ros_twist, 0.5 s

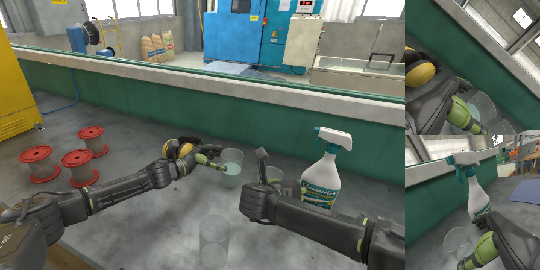R 644 61 84, 72 32 -61, 41 -91 0, 91, tips 15 -6 124, 21 99 126, 4 100 125, -12 101 122, -28 99 105. L 661 253 105, 48 -85 -20, -87 -49 0, 93, tips 15 7 124, 21 -101 126, 4 -101 125, -12 -102 122, -28 -102 104. Camera 104 43 560, 76 38 -52, 45 -89 0

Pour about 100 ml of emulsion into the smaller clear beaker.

right_twist: {linear: {x: 0.064, y: 0.036, z: -0.043}, angular: {x: 0.00, y: 0.00, z: 0.00}}
right_gripper: {position: 0.074}
right_thumb: {thumb_x: 0.000, thumb_y: 0.017, thumb_z: 0.001}
right_index: {index_x: 0.000, index_y: -0.014, index_z: 0.001}
right_middle: {middle_x: 0.000, middle_y: -0.015, middle_z: 0.000}
right_ring: {ring_x: 0.000, ring_y: -0.017, ring_z: 0.000}
right_little: {little_x: 0.002, little_y: -0.013, little_z: 0.006}
left_twist: {linear: {x: 0.030, y: -0.052, z: -0.072}, angular: {x: 0.00, y: 0.00, z: 0.00}}
left_gripper: {position: 0.078}
left_thumb: {thumb_x: 0.000, thumb_y: -0.007, thumb_z: -0.001}
left_index: {index_x: 0.000, index_y: 0.016, index_z: 0.000}
left_middle: {middle_x: 0.000, middle_y: 0.022, middle_z: 0.000}
left_ring: {ring_x: 0.000, ring_y: 0.016, ring_z: 0.000}
left_little: {little_x: 0.002, little_y: 0.015, little_z: 0.006}
